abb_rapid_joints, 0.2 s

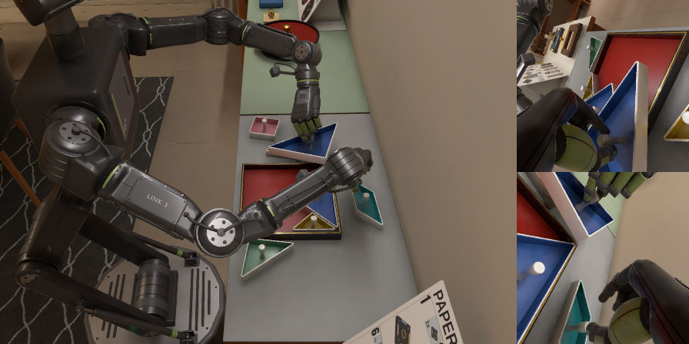R joints 61 24 -51 64 82 -59 -66, 645 -95 94, 37 6 -93, 13 99 12, 17, tips 15 24 124, 15 69 126, 6 43 74, -10 41 66, -21 39 59. L joints 77 31 -80 73 114 -65 -93, 553 70 112, 31 -17 -93, 47 88 -1, 4, tips 15 -33 124, 16 -59 126, 7 -45 63, -10 -42 56, -22 -42 51. Torso joints 428. Base. Camera 369 -861 912, 3 71 -70, 100 -7 -3
T_ROB_R: MoveAbsJ [61.1,23.9,-51.0,63.9,82.1,-59.4,-66.5], vmax, fine, tool0;
T_ROB_R: g_MoveTo 17.0;
T_ROB_R: Set_thumb [15.3,24.2,124.4];
T_ROB_R: Set_index [15.0,69.4,125.6];
T_ROB_R: Set_middle [5.9,43.0,73.8];
T_ROB_R: Set_ring [-10.1,40.6,66.4];
T_ROB_R: Set_little [-21.4,39.1,59.2];
T_ROB_L: MoveAbsJ [77.1,31.0,-80.1,72.8,114.0,-65.4,-92.6], vmax, fine, tool0;
T_ROB_L: g_MoveTo 3.9;
T_ROB_L: Set_thumb [15.3,-32.9,124.4];
T_ROB_L: Set_index [15.9,-59.0,125.6];
T_ROB_L: Set_middle [6.9,-44.5,62.5];
T_ROB_L: Set_ring [-9.9,-42.5,56.0];
T_ROB_L: Set_little [-22.0,-41.7,51.1];
Set_torso [428.0];
Set_base [0.0,0.0,0.0];

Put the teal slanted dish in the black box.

T_ROB_R: MoveAbsJ [60.6,22.8,-50.7,61.1,78.9,-54.7,-62.1], vmax, fine, tool0;
T_ROB_R: g_MoveTo 17.2;
T_ROB_R: Set_thumb [15.3,24.1,124.4];
T_ROB_R: Set_index [14.7,69.8,125.6];
T_ROB_R: Set_middle [6.2,43.2,73.9];
T_ROB_R: Set_ring [-10.2,40.6,65.8];
T_ROB_R: Set_little [-21.1,39.1,59.2];
T_ROB_L: MoveAbsJ [76.6,28.9,-79.2,72.2,115.5,-70.9,-99.0], vmax, fine, tool0;
T_ROB_L: g_MoveTo 0.1;
T_ROB_L: Set_thumb [15.8,-41.9,122.0];
T_ROB_L: Set_index [17.6,-50.4,122.7];
T_ROB_L: Set_middle [6.9,-44.6,62.4];
T_ROB_L: Set_ring [-10.1,-41.9,56.3];
T_ROB_L: Set_little [-21.6,-41.8,51.2];
Set_base [0.0,0.2,0.0];
